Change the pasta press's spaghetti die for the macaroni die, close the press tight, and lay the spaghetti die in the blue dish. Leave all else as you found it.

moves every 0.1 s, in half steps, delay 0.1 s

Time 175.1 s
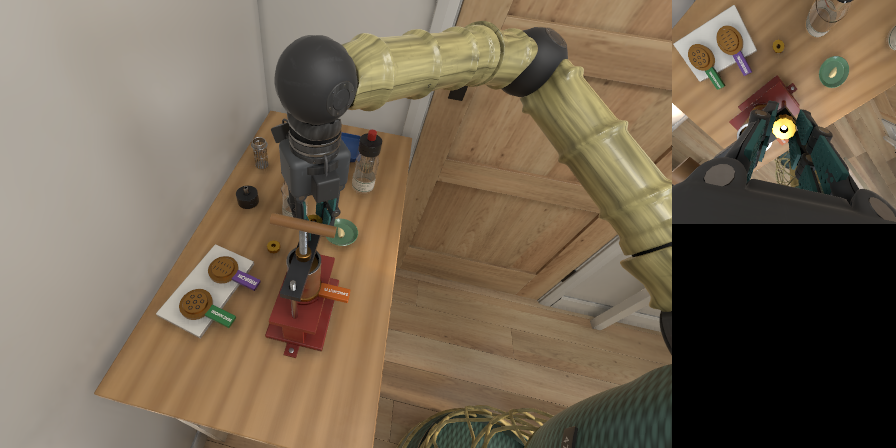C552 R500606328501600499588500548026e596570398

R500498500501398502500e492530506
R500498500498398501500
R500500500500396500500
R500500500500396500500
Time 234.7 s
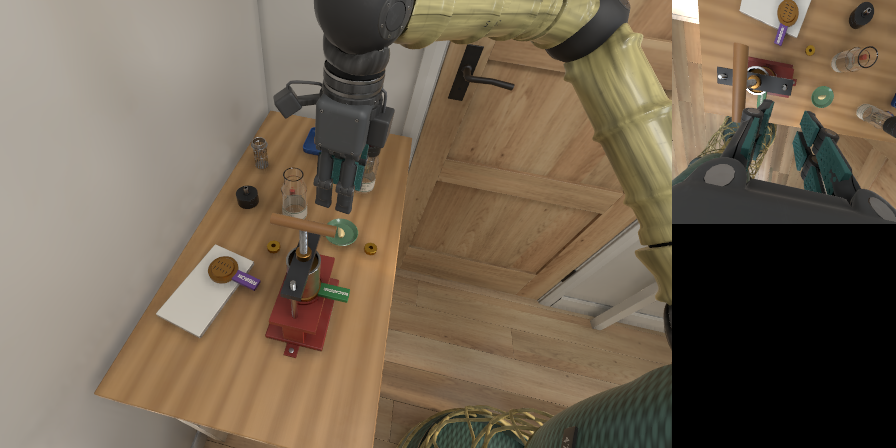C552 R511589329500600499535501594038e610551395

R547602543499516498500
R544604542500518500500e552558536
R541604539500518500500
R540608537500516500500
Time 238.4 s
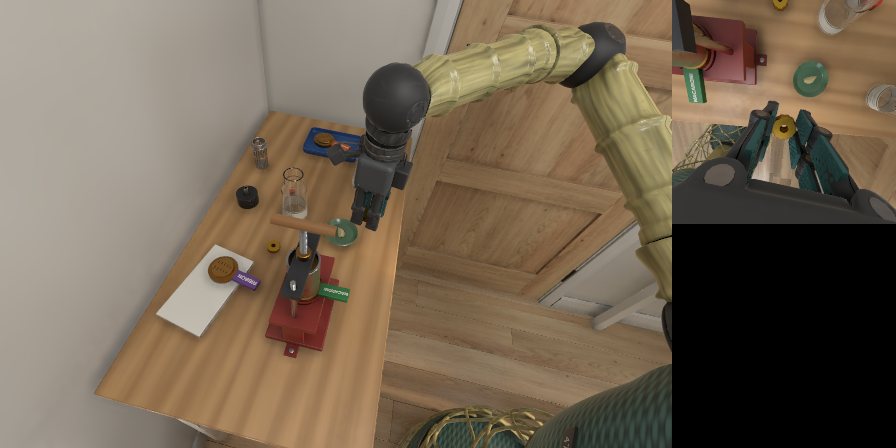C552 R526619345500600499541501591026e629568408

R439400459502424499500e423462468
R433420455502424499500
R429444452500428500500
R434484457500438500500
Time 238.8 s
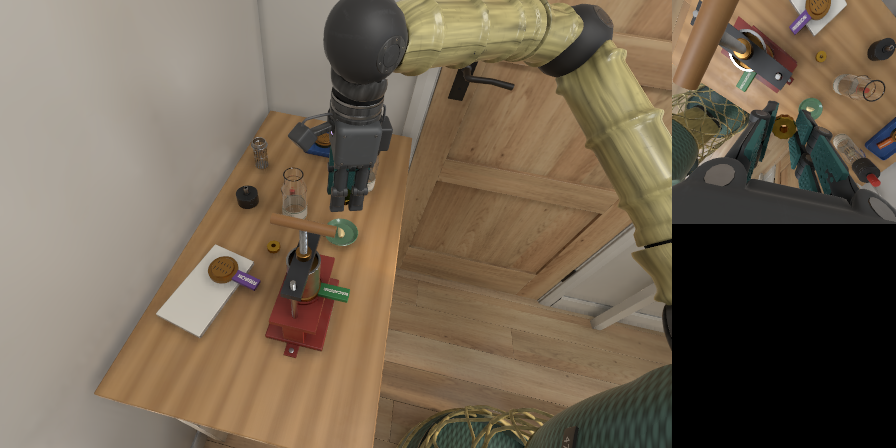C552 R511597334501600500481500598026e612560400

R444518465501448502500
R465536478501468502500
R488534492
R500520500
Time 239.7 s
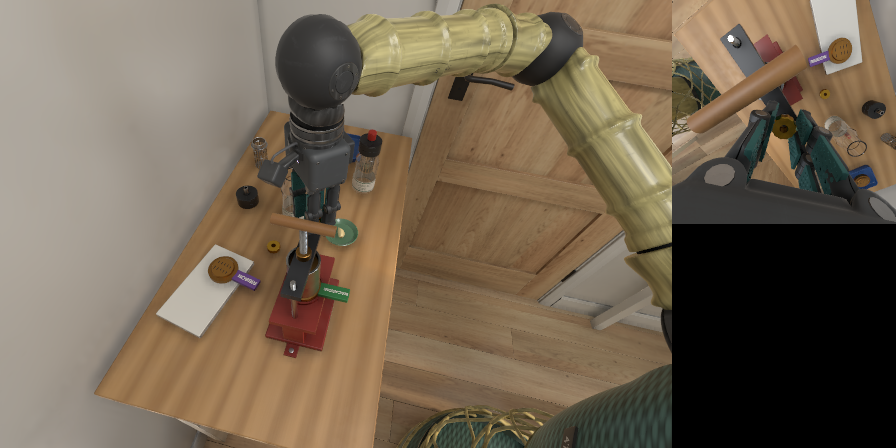C552 R501602328500600499451501587026e599562396

R500502500
R498506501
R497506499
R499504498
hold
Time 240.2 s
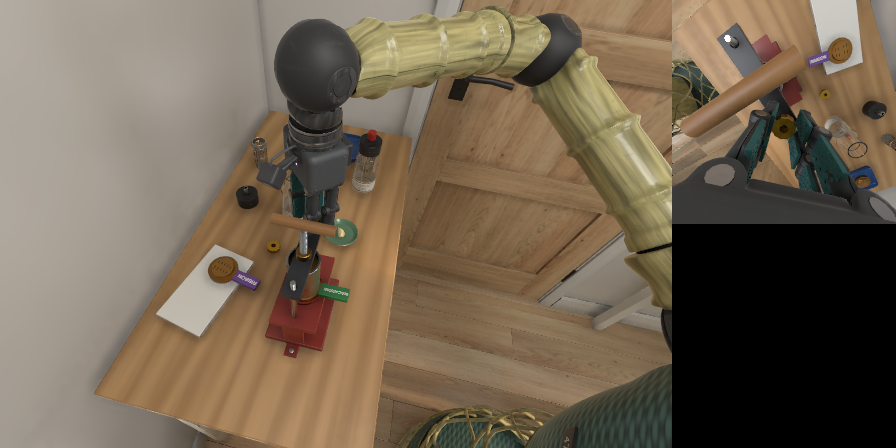C552 R500603328500600499451501587026e598563396

hold
hold
R500500500
R500502500503500501500
R500506500
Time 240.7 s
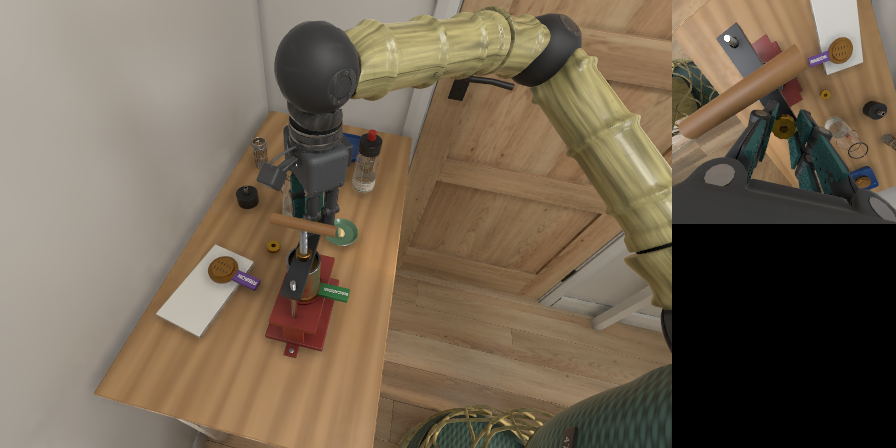C552 R500603328500600499451501587026e598563396

R502508499
R500512500
R500512500
R500508500
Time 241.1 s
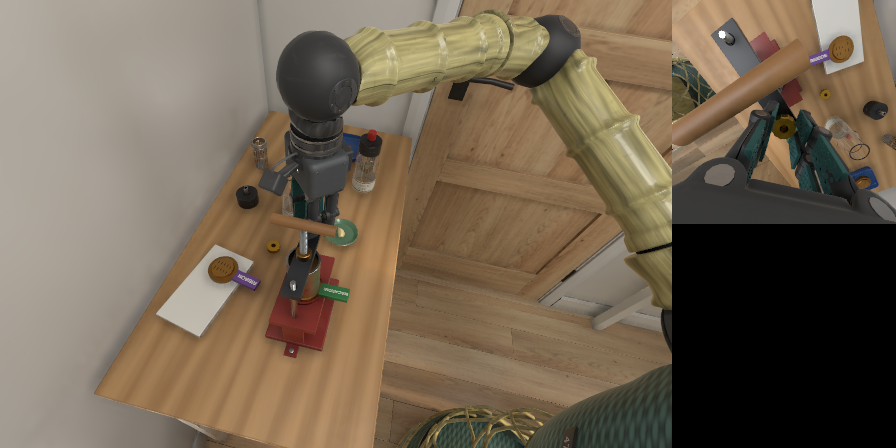C552 R500606328500600500451500587026e599563396

R498506501
hold
hold
R500504500500544500500
R500504500500588500500
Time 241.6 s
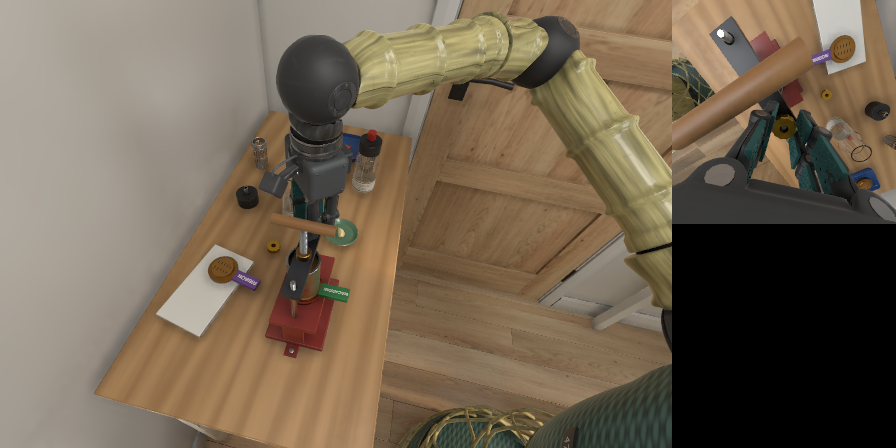C552 R501606328500600500451500587026e599564396

R500504500500604500500e508476492
R500504500500606500500
R500504500500606500500
R500504500501608502500
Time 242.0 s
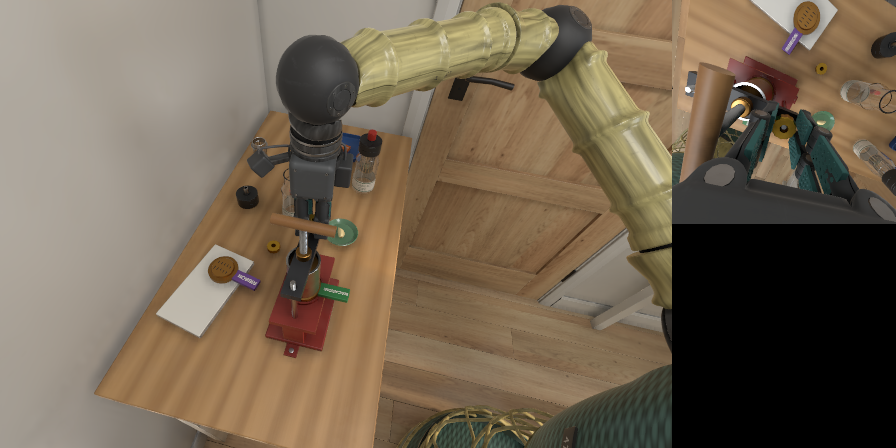C552 R501606328500600500520500598026e600559395

R500504500501608502500
R500504500500606500500e507474491
R500502500500604500500
R500502500500606500500
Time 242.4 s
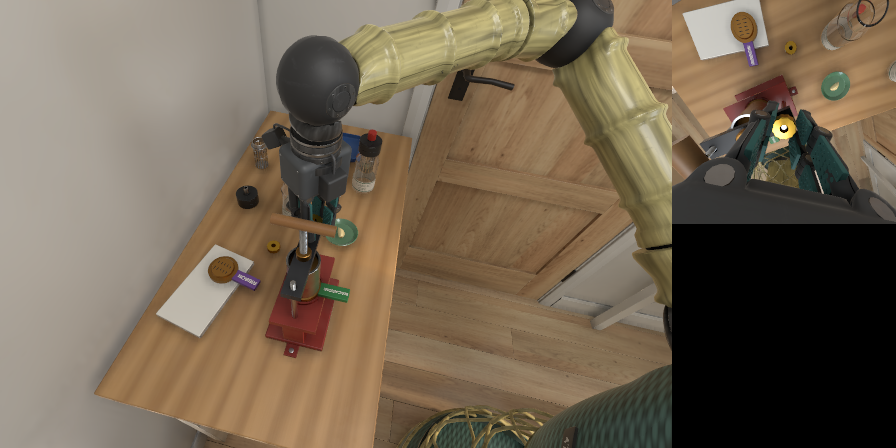C552 R501606328500600500585500553026e602552393

R500502500501606502500
R500502500501604502500
R500502500501604502500
R500502500501606502500
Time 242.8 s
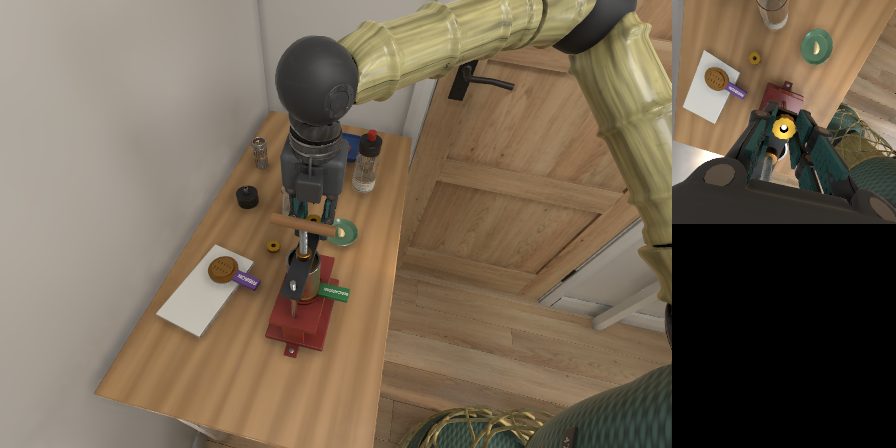C552 R501606328500600500599500486026e604544389

R500502500501606502500
R500502500501606502500
R500502500501608502500e510462478
R500502500501610502500
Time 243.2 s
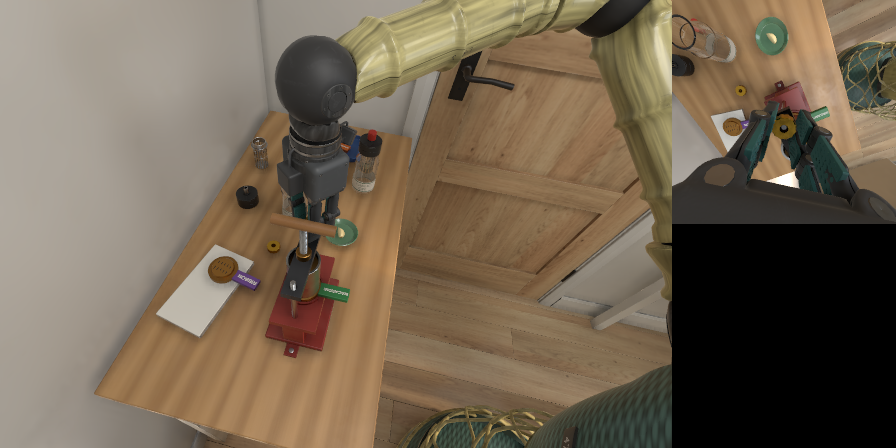C552 R501606328501600500551500414026e606535384

R500502500501610502500
R500502500501610502500
R500502500501610502500
R500502500501610502500
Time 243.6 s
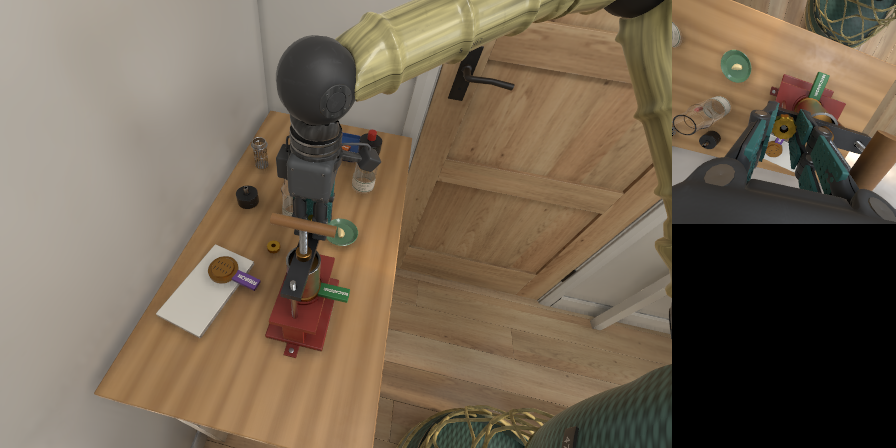C552 R501606328500600500480500402026e608526378

R500502500500612500500
R500502500500616500500
R500502500501616502500
R500500500501614502500
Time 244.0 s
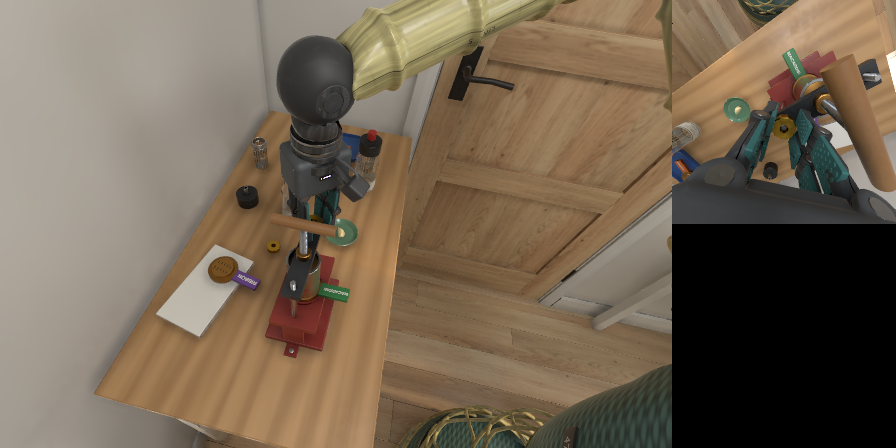C552 R501607328500600500408500460026e610514367

R500500500500616500500
R499500498500616500500
R499500498500614500500
R499500498500616500500
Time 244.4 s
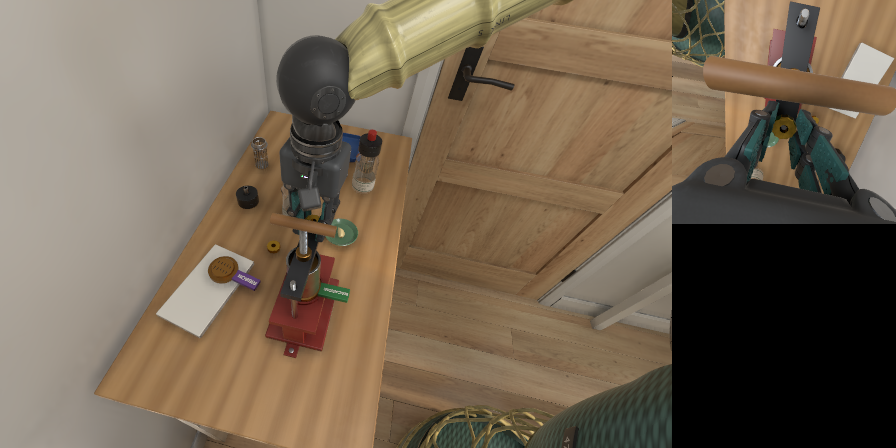C552 R501607328500600500406500535026e610503352

R499500498500616500500
R499500498500596500500
R499500498502552499500
hold
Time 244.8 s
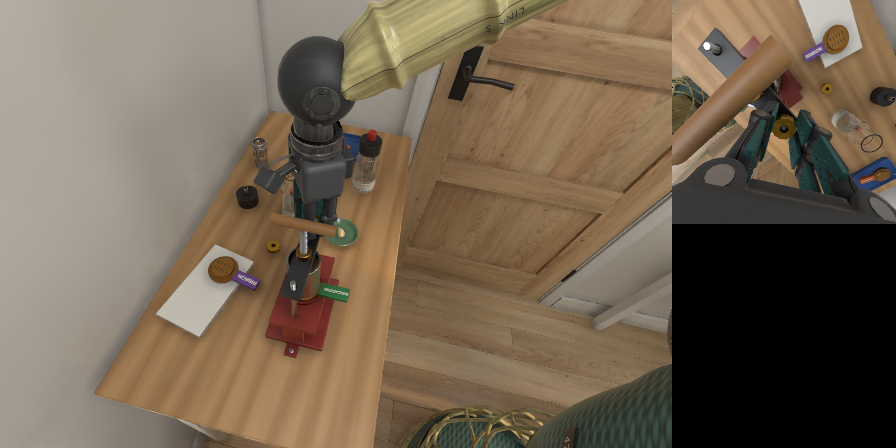C552 R501607329500600500473500596026e609494333

R500500500500502500500
hold
hold
R499500498500498500510
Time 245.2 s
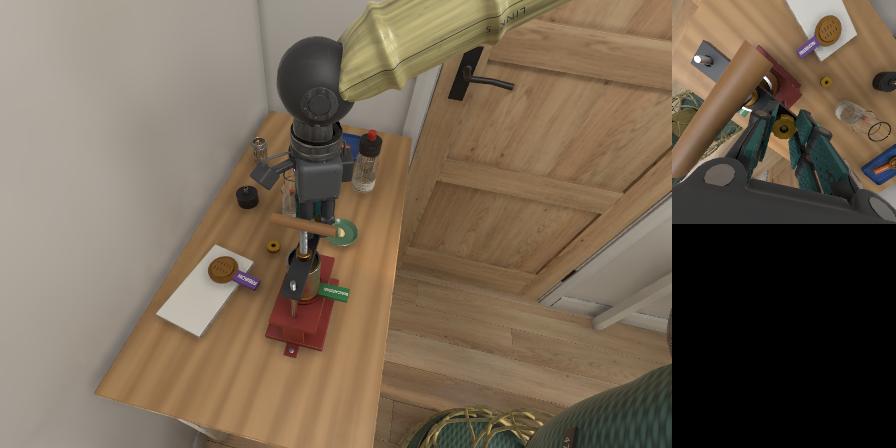C552 R501607329500600500479500598026e608493331

R499500498500498500508
hold
hold
R500500500500482500500
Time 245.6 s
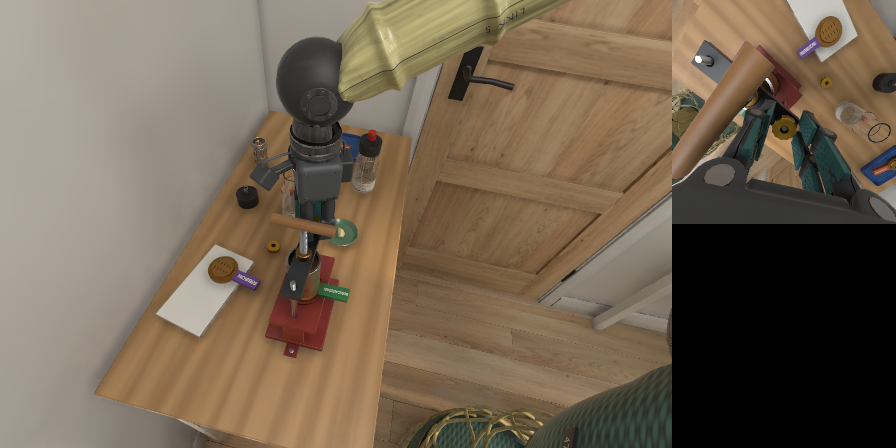C552 R501607328500600500479500598034e608493332

R501500502500436500500
R502500504500398500500
R502500504500384500500
R500500500502382499500
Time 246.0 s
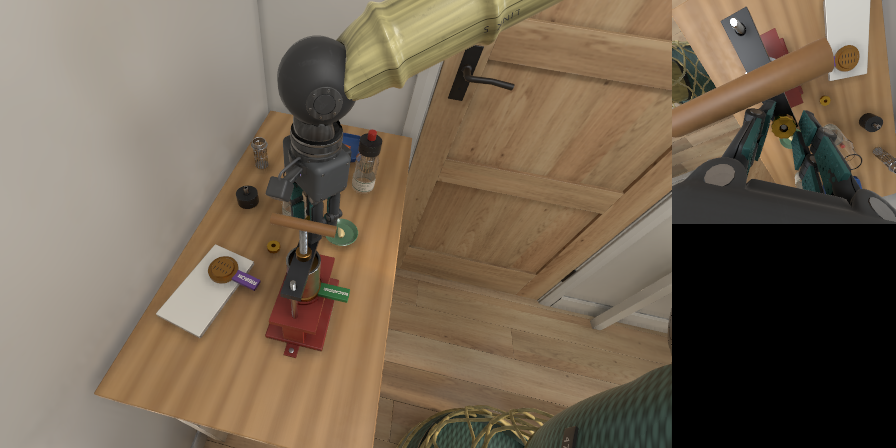C552 R501607329500600500431500573034e610497343

R499498498502380499500
R499500498500382500500
R500500500499384498500
R500500500499382498500
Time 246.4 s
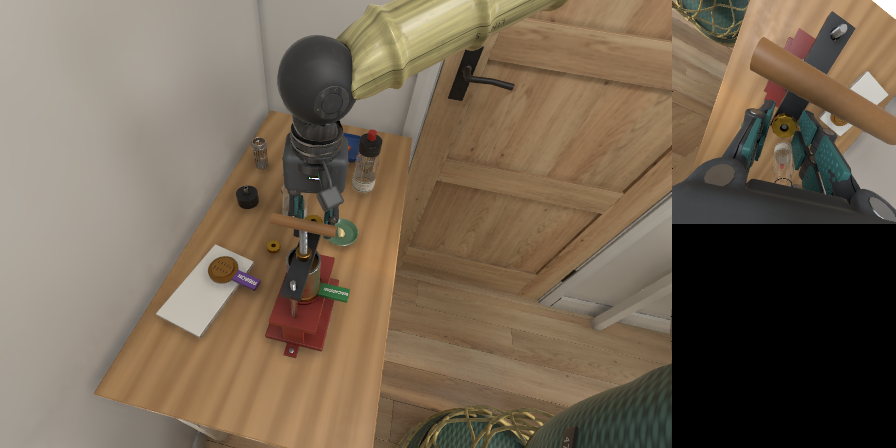C552 R501606329500600500400500502034e611509361

R500500500500384500500
R502502499500388500500
R501500497500388500500
R499500498502390499500
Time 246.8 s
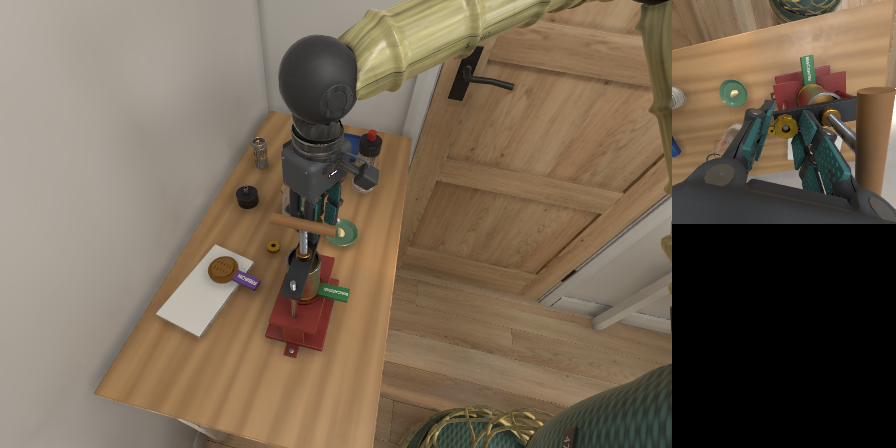C552 R501606329500600500443500418034e610521374

R499500498502390499500
R500500500499392498500
R500500500499392498500
R500502500500392500500
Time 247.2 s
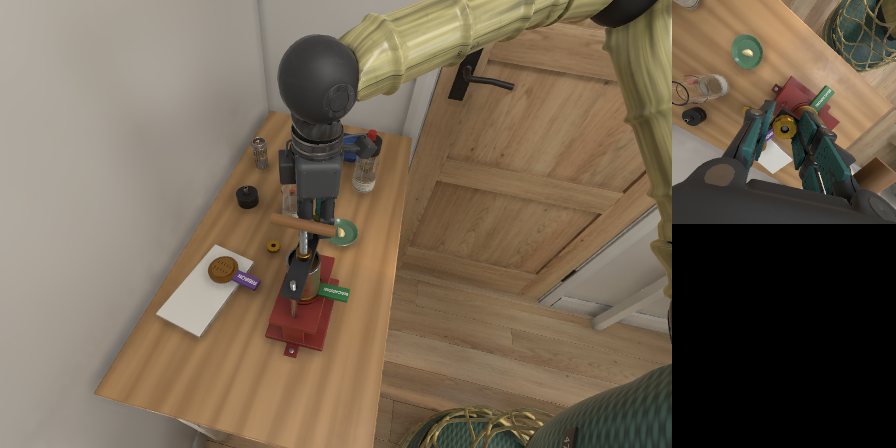C552 R501606329500600500522500402034e608532382

R499500498500392500500
R499500498502394499500
R499500498502394499500
R500500500501392497500
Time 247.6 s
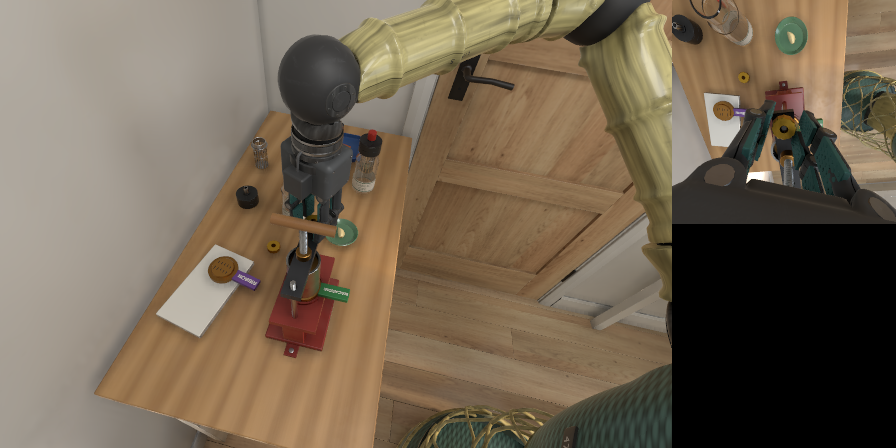C552 R501606328500600501586501450034e606541388

R500500500499392498500
R500500500500392500500
R501500497500394500500
R501500497502396499500
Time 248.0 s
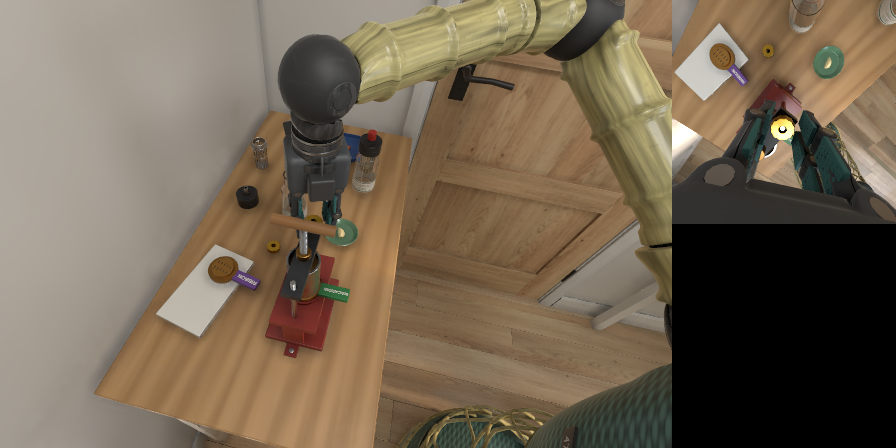C552 R501606329500600500596500529034e604549392

R500500500502396499500
R500502500501396497500e488538512
R500500500499398498500
R497500499499398498500
